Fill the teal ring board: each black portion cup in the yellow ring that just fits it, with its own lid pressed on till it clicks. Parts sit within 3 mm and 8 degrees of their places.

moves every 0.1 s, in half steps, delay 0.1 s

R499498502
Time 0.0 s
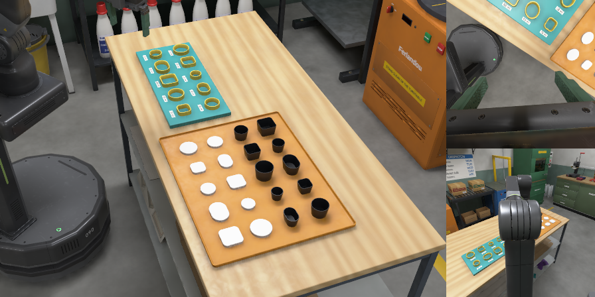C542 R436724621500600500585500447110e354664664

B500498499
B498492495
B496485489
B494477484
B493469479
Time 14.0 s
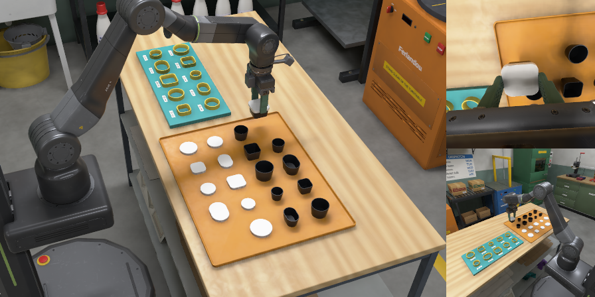C542 R530780606501600500534500406055e451685579

R413488563
R411496564
R411498564
R411498562
R411498562
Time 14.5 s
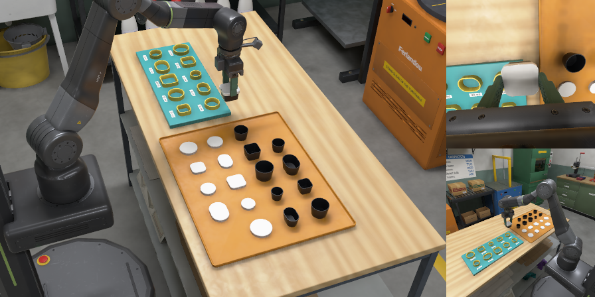C542 R507778623501600500534500406055e436677584

R410500563
R411498564
R413498563
R413498563
R411498562
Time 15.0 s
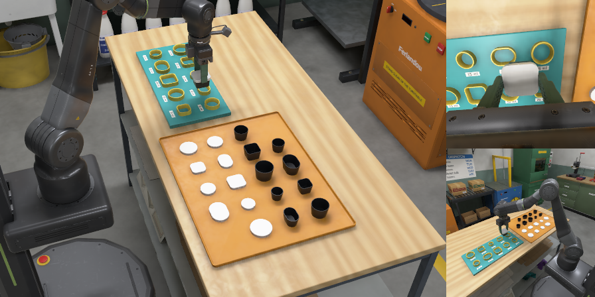C542 R484778641500600500534500406055e423673588

R411500562
R411504562
R418510560
R428516550
R453522532
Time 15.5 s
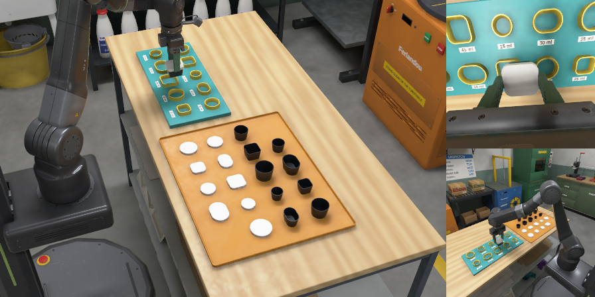C542 R460780659500600500534500406055e412674596

R476522514
R492512504
hold
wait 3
R501512498
R503524500
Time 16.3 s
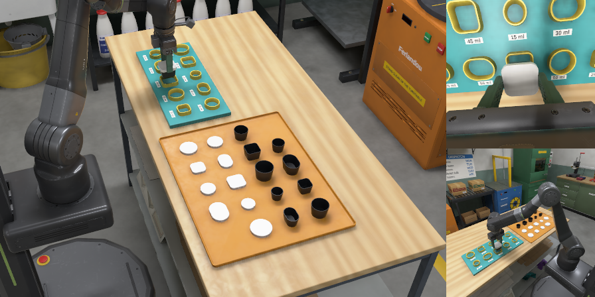C542 R457783661500600500534500406055e411675598

R504530501
R503526500
R501522498
R498520499
R498514499
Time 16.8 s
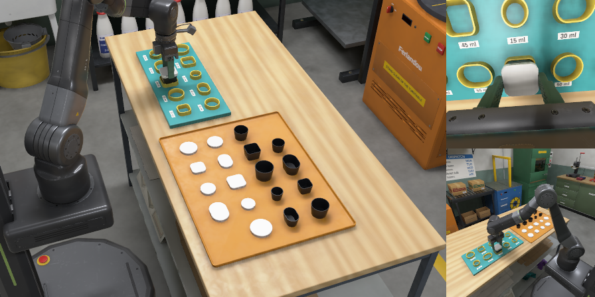C542 R458790662500600500534500406055e413677601

R500508497500500500513
R500502497
R500502497
hold
hold
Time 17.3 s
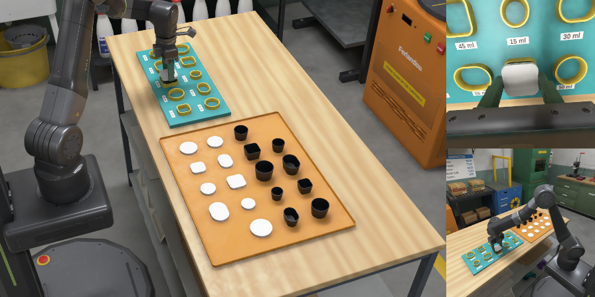C542 R458792662500600500534500406061e414678602

hold
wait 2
R500484497
R501468493
R508456465
R514454432
